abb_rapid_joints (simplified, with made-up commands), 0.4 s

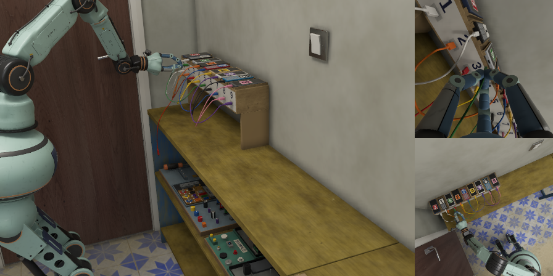R joints -33 45 98 39 -57 32, 659 294 1002, 98 3 -18, 13 -80 58, 0, tips 0 -7 148, 6 3 147, -8 5 149. Torso joints 277. Base. Camera -34 -1595 1460, 37 85 -37, 91 -41 -5
MoveAbsJ [-33.0,44.8,98.3,38.5,-56.9,31.6], v10, fine, tool0;
g_MoveTo 0.0;
Set_thumb [0.0,-6.6,148.2];
Set_index [5.6,3.0,147.4];
Set_middle [-7.7,5.4,148.5];
Set_torso [276.8];
Set_base [0.0,0.0,0.0];

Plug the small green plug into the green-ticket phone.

MoveAbsJ [-32.7,45.1,97.6,38.5,-56.4,30.8], v20, fine, tool0;
g_MoveTo 0.5;
Set_thumb [0.0,2.8,143.8];
Set_index [-2.8,-1.8,142.6];
Set_middle [3.5,-2.1,142.1];
Set_base [0.1,0.0,0.0];
